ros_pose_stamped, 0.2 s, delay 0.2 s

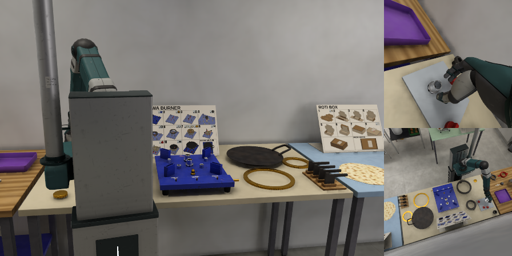R 610 167 896, 0 0 -100, 96 27 0, 44, tips 15 18 125, 24 76 126, 6 76 126. Base. Camera -1115 62 1464, 92 -29 -26, -29 -96 3
pose: {position: {x: 0.6105, y: 0.1671, z: 0.8965}, orientation: {x: 0.605, y: 0.796, z: -0.001, w: 0.000}}
gripper: {position: 0.0436}
thumb: {thumb_x: 0.0148, thumb_y: 0.0175, thumb_z: 0.1249}
index: {index_x: 0.0238, index_y: 0.0760, index_z: 0.1256}
middle: {middle_x: 0.0059, middle_y: 0.0762, middle_z: 0.1255}
base: {forward: 0.0000, left: 0.0000, turn_left: 0.000}

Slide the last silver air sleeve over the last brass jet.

pose: {position: {x: 0.6150, y: 0.1785, z: 0.8592}, orientation: {x: 0.600, y: 0.800, z: -0.001, w: 0.000}}
gripper: {position: 0.0435}
thumb: {thumb_x: 0.0152, thumb_y: 0.0171, thumb_z: 0.1249}
index: {index_x: 0.0237, index_y: 0.0760, index_z: 0.1256}
middle: {middle_x: 0.0059, middle_y: 0.0761, middle_z: 0.1256}
